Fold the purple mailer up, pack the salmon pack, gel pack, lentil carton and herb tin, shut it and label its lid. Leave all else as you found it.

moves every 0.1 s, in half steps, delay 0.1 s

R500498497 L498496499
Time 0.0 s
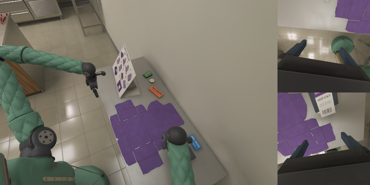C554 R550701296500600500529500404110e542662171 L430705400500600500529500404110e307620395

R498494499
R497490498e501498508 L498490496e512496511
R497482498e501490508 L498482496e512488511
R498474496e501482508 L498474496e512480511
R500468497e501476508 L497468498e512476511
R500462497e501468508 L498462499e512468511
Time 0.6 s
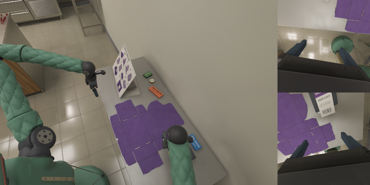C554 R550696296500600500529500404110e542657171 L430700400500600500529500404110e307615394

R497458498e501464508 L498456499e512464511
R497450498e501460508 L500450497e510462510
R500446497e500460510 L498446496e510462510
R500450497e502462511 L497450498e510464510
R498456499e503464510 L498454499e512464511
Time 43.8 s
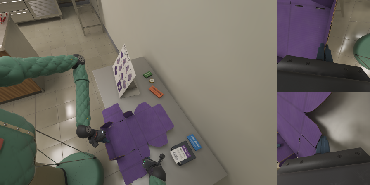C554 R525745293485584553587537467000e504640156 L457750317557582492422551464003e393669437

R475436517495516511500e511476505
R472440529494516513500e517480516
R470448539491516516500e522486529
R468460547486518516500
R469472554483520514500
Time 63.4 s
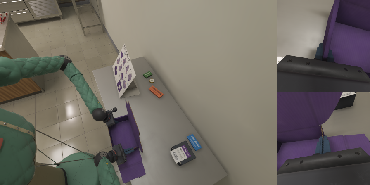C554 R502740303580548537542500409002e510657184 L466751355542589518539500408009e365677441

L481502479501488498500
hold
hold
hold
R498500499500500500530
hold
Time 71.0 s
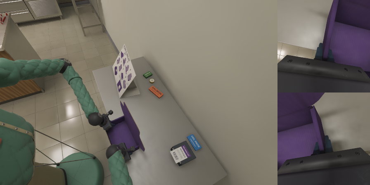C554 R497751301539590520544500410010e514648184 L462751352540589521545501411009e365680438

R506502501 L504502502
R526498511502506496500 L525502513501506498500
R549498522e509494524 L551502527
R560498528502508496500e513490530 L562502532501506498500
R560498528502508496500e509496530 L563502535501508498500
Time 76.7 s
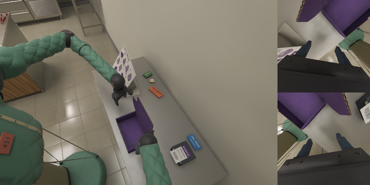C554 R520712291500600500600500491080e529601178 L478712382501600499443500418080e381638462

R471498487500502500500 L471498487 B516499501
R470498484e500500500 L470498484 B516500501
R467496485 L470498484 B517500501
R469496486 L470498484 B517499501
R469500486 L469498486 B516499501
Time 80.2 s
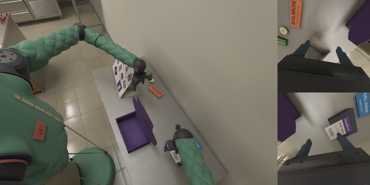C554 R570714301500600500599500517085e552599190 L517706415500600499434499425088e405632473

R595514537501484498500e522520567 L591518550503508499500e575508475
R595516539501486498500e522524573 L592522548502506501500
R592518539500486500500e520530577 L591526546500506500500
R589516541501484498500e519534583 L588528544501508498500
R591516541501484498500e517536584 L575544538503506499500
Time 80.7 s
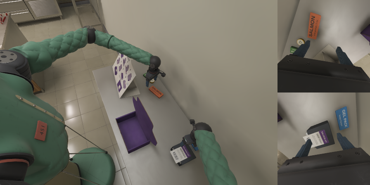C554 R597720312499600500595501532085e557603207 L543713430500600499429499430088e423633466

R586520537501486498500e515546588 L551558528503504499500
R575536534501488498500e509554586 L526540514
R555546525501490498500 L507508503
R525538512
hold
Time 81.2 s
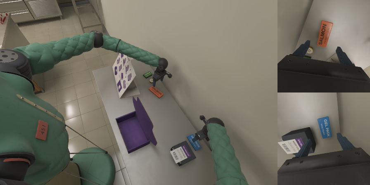C554 R614729320499600500591501541085e558613222 L551722434500600500427500431088e429637462

hold
hold
hold
Le528484491
Le533462495
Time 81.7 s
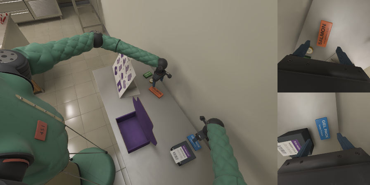C554 R614730320500600500591500541085e558613222 L550722433500600500427500431088e430635463

Le537450495
Le536454492
Le537454491
Le541454488
Le542452486
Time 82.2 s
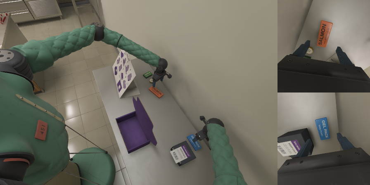C554 R614730320500600500591500541085e558613222 L551722433500600500427500431088e435620464

Le541454483
Le544460480
Le545456479
Le546456475
Re500510524 Le546458472
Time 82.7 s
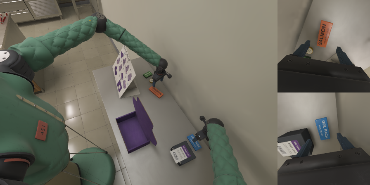C554 R614730320500600500591500541085e558613222 L551722434500600500427500431088e442604462

Le548462471
Re502520525 Le545470470
hold
hold
hold
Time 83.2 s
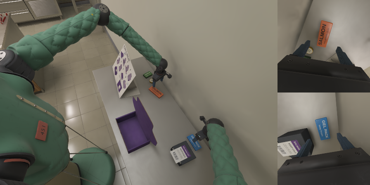C554 R614730320500600500591500541085e558612222 L551722433500600500427500431088e447594458

hold
Re499518522 L498526499e515554491
L498556499e516580490
L497570501e511598490
L500562500e510588487
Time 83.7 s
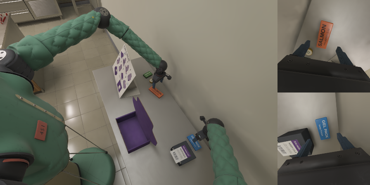C554 R614729320500600500591500541085e558613222 L551730433500600500427500431088e447605458

L496536498
hold
hold
L496496498
hold
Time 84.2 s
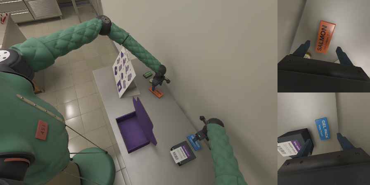C554 R614730320500600500591500541085e558612222 L551737433500600500427500431088e447610458

hold
R498538499 L500542500
R497576497 L500582500
R495594496498498499500e493572549 L499582497e531570466
R499584497e492564551 L501552498e528546471
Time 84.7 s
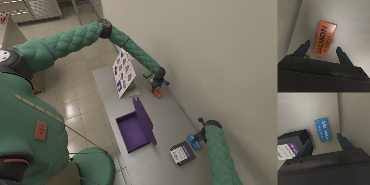C554 R614740320499600500591501541085e558621226 L551749434500600500427500431088e450619455

R496562498501500498500e492556542 L496522498
R495540496e493546534
R496516498
L496496498
hold
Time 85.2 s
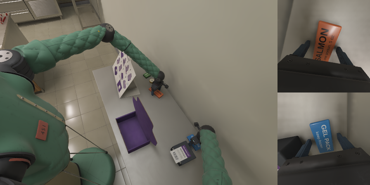C554 R614754319500600500591500541085e557627229 L551753433500600500427500431088e451620454

R500498500500500500460 L500498500500500500460
R500498500500500500460 L500498500500500500460
R498496499500500500460 L498498499500500500460
R496494498500500500460 L496496498500500500460
R496494498501500498490 L496496498500500500460
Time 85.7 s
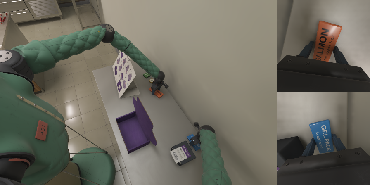C554 R614754320500600500591500541054e557627229 L551754434500600500427500431057e451621454

R498496499501500498490 L498496499501500498490
R499490497500500500490 L498488499501500498490
R498462499 L498454499500500500490
R498430499 L498418499e502470505
R496414498 L498398499e499458508
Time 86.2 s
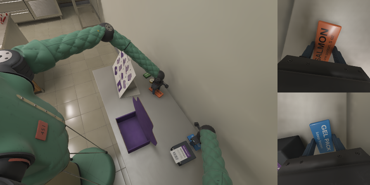C554 R614747320500600500591499541054e557623226 L551745434500600500427500431057e448615457

R497414497 L496398498e497462507
R498414499e504468506 L498398499e499460508
R498424499e503472508 L498408499e500466504
R500450500 L500440500
hold
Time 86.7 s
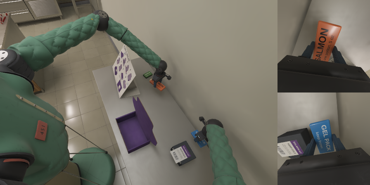C554 R614727320500600500591499541054e558611221 L551722433500600500427500431057e443602461

hold
hold
hold
R496494498
R496492498 L495492498
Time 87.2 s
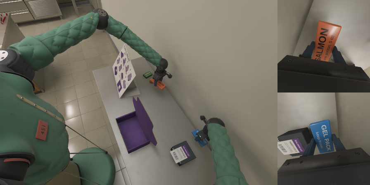C554 R614727320500600500591500541054e558611221 L551722434500600500427500431057e443602461

R496492498 L495490498
R496494498
hold
hold
hold
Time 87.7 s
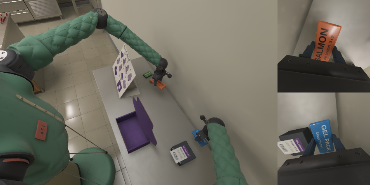C554 R614727320500600500591500541054e558611220 L551722433500600500427500431057e443601461

L478464470500502500500
Re501518522 L458430443500506500500e491466505
L451416434500506500500e489458506
L449418433500506500500e492462503
L449420433500506500500
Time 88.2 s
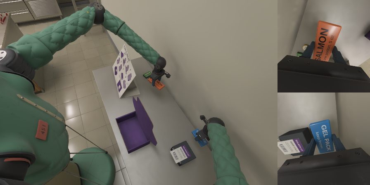C554 R614727320500600500591500541054e558611220 L543708422501600500425501434057e437591464

L450420431499506502500
L449424433499506502500
L449426433499506502500e497466497
L445428431499506502500e497466497
L443430428500506500500e501468494
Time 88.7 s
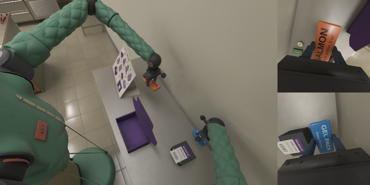C554 R614727320500600500591500541054e558611220 L530688404501600500421500438057e430579466

L438432424500506500500e501470494
L438438424499506502500e506474492
L441446423499506502500e511478490
L437450416499506502500e517478486
L437464416499506502500e522484486
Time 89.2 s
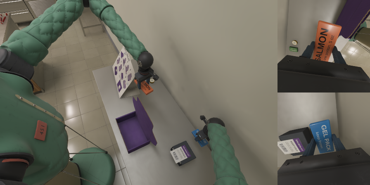C554 R614727320500600500591500541054e558611221 L514672384501600500418501443057e428570465

L438474410500506500500e533488480
L440492409500506500500e547496473
L444512406499506502500e561506468
L457536410499506502500
L467556417500506500500
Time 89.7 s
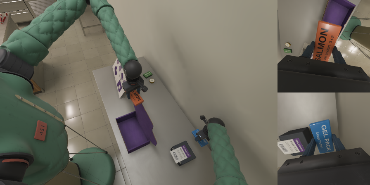C554 R614727320500600500591500541054e558611221 L499671360500600500415500447057e441568458

L478574427500506500500
L491584439500506500500e578560459
L499590449498506499500e569564459
L501594454498506499500e563574458
L506596459500506500500e558580460
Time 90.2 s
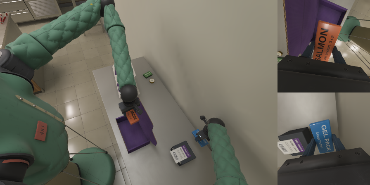C554 R614727320500600500591500541054e558611221 L497694342500600500412500452057e462583446

L510596463501506498500e555576457
L515598467499506497500e548574458
L516598470499506497500
L513604477
L511606485500502500500
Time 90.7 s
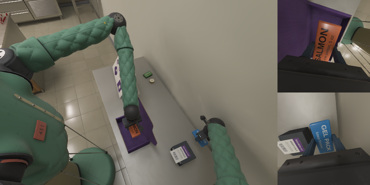C554 R614727319500600500591500541054e558610221 L501725331500600500410500457057e474604435

L511604496e517576473
L507602503e512574475
L502586505e503566484
L501560503e491562496
L498534504e488546501
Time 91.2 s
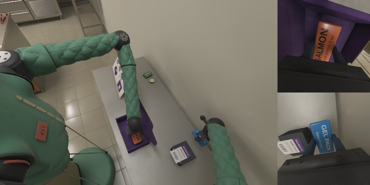C554 R614727319500600500591500541054e558611221 L503748331500600500409500458057e476623430

L497510503e493524501
Le498508499
hold
hold
hold
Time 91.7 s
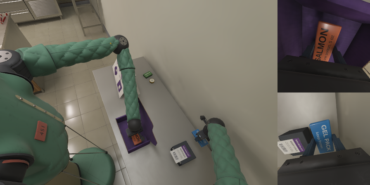C554 R614727319500600500591500541054e558611221 L503752331500600500409500458057e474626431

L499498502
R498498504 L498498504
hold
hold
R496494500
hold
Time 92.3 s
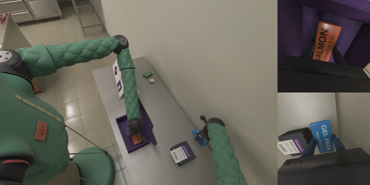C554 R614727320500600500591500541054e558611221 L504752331500600500409500458057e474626431

R478478499 L498498499
R447448500 L497502501
R426426499e499460478 L496504500500502500513
R419418499
R418418498
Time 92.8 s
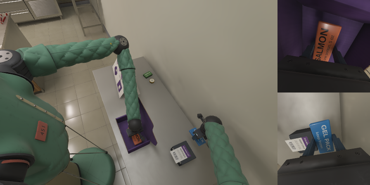C554 R601714319501600501591499541054e558601213 L504753331500600500409500458070e474626430

R419422499e498466481 Le503506499
R421420499e497462488
R420422501 L499498502
R417422500 L499472502
R412424495 L497428501
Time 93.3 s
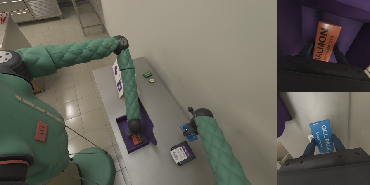C554 R582696319501600501591499541054e555589203 L504752331500600500409500458070e475625431

R409426496e494466489 L496392500e497430521
R409428496e495466496 L492386503500498500500e495426522
R405434496e495472496 L482392516500490500512e481432531
R403440496e495478496 L465402534500482500500e462438549
R401444497e496478500 L452410548500474500500
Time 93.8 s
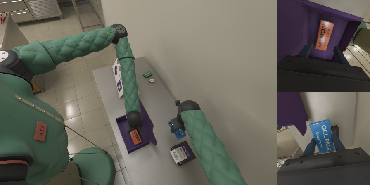C554 R557677317501600501591499541054e553579197 L501725333500600500411500454070e469605440

R398452498e498482505 L448416556500470500500
R393464498e500488513 L452418562499470502500
R391478499e504494520 L458418569499470502500
R392500501e508502535 L469424574500470500500
R396524506499498502500 L485430581502470501500
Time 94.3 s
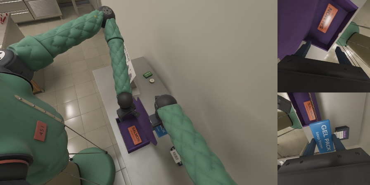C554 R530669316501600500591499541054e552575199 L489702350501600500427500431082e447591458

R410548514 L502442589501470503500
R426568519 L518454596499470502500
R440584521e522554572 L531470600500470500500e423480535
R453594522500500500500e520562568 L542484600502470501500
R466598522e515566568 L549492599502470501500
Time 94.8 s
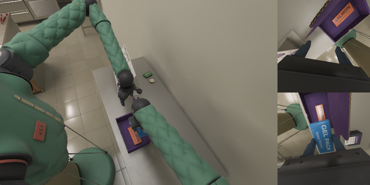C554 R509686320500600500591500542054e558586216 L493690376500600500450500414082e424584470

R477598522 L552502594500470500500
R481598522 L555508593501470498500
R482602520 L553516592503470499500
R486600520e501574551 L552520589503470499500e498516504
R489604519e497572549 L551524591500470500500e504516500
